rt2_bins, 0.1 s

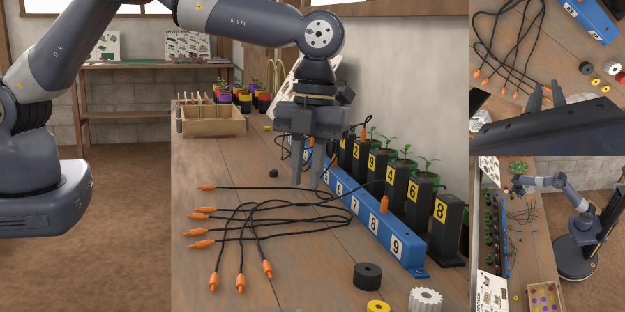R 587 -277 127, -9 -11 -99, 79 -61 -1, 21. Base. Camera 391 -924 373, 12 95 -30, 99 -12 0

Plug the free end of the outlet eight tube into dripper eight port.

0 124 127 125 120 133 139 207 128 128 128
